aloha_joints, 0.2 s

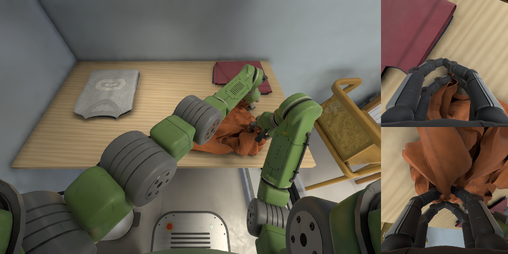R joints 16 -26 63 97 126 149 61, 463 -282 61, 37 1 -93, 65 71 27, 0, tips 19 -5 148, 18 11 148, -18 4 146, -18 -5 146. L joints -40 78 -11 18 163 63 -127, 665 -296 25, 39 -34 -86, -83 -53 -17, 0, tips 18 1 146, 18 -7 148, -18 8 141, -18 24 144. Torso joints 564. Base. Head 0 56. Camera 103 -2 619, 56 0 -83, 0 -100 0
[-0.698, 1.358, -0.184, 0.315, 2.850, 1.107, -2.219, 0.00, 0.018, 0.001, 0.146, 0.018, -0.007, 0.148, -0.018, 0.008, 0.141, -0.018, 0.024, 0.144, 0.286, -0.454, 1.106, 1.697, 2.190, 2.608, 1.060, 0.00, 0.019, -0.005, 0.148, 0.018, 0.011, 0.148, -0.018, 0.004, 0.146, -0.018, -0.005, 0.146, 0.564, 0.000, 0.000, 0.000, -0.001, 0.978]

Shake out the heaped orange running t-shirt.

[-0.699, 1.366, -0.209, 0.328, 2.847, 1.102, -2.218, 0.00, 0.018, -0.033, 0.120, 0.018, 0.042, 0.105, -0.018, 0.041, 0.110, -0.018, -0.017, 0.122, 0.286, -0.452, 1.104, 1.696, 2.191, 2.608, 1.061, 0.00, 0.019, 0.033, 0.120, 0.018, -0.040, 0.105, -0.018, -0.041, 0.107, -0.018, 0.040, 0.107, 0.564, 0.000, 0.000, 0.000, -0.001, 0.978]
